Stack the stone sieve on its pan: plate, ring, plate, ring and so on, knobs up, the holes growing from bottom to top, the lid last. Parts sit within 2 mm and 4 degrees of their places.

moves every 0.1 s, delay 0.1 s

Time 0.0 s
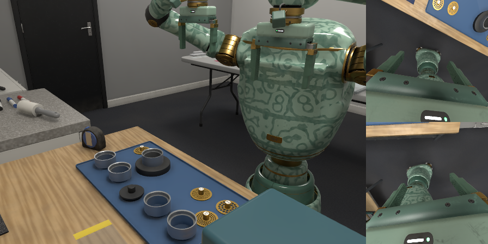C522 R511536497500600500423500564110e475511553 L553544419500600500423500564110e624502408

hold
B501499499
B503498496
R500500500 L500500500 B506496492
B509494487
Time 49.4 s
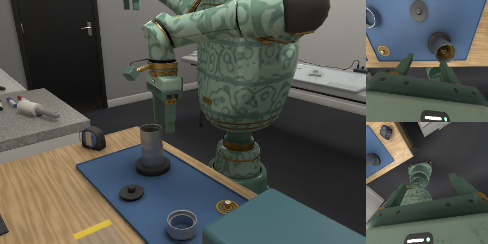C522 R454506537500600500458500591110e455476606 L489572422499600500458500591069e550503390

L535515468500500499500
L535517468
L534520468
L533522469
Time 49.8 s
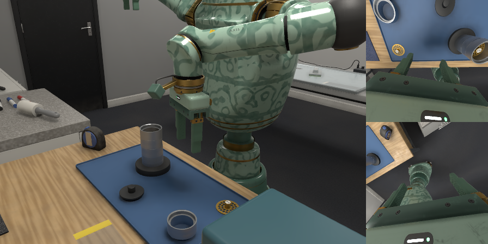C522 R454506537500600500458500591110e455476606 L503579408499600500458500591069e569509387

L533523470
L533524470
L530524472
L527522475
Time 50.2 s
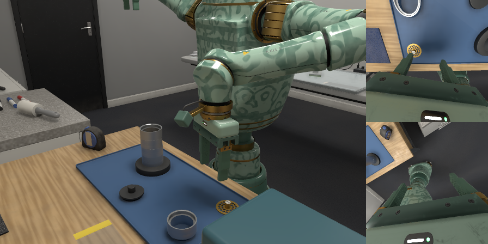C522 R454506537500600500458500591110e455476606 L516589395500600500458500591069e585514389

L520516482
L510508491
hold
hold
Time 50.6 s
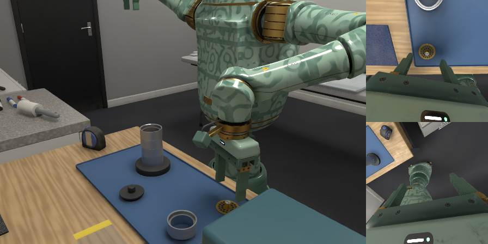C522 R454506537500600500458500591110e455476606 L523595388500600500458500591069e592515391

hold
hold
L499512499500500500460
L499524499500500500460
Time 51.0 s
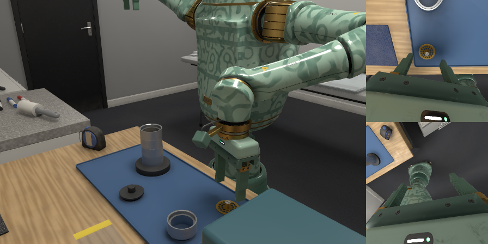C522 R454506537500600500458500591110e455476606 L523595388500600500458500591066e592515391

L500525499500500500477
L500517500
L500508500
hold
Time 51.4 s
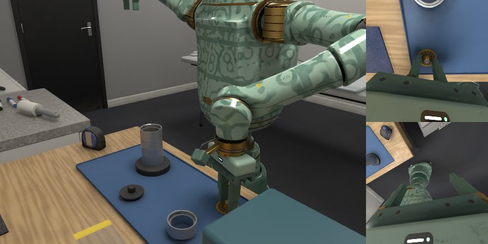C522 R454506537500600500458500591110e455476606 L522604388500600500458500591028e588516390

L500500500
hold
L500500500500500500472
hold
hold
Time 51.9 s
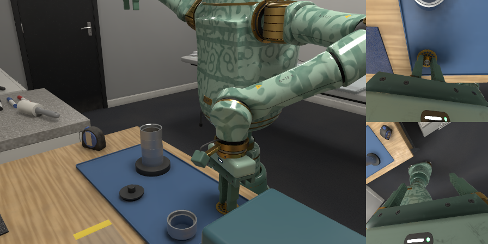C522 R454506537500600500458500591110e455476606 L522604388500600500458500591012e587517390

hold
L501497500
L501489500
L499478502
L492470508
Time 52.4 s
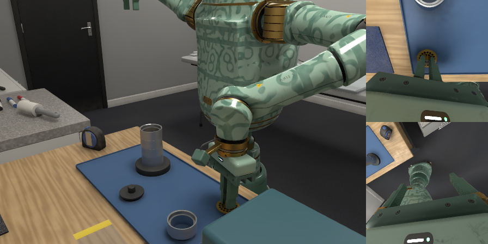C522 R454506537500600500458500591110e455476606 L522603388500600500458500591012e588516390

L484467516
L476466523
L471468527e475490493
L469471530e469486493
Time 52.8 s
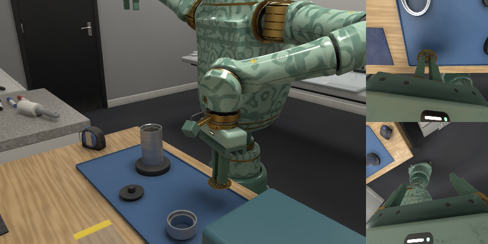C522 R454506537500600500458500591110e455476606 L517589394499600500458500591012e587515390

L468472531
L468475533
L466477534
L465481534
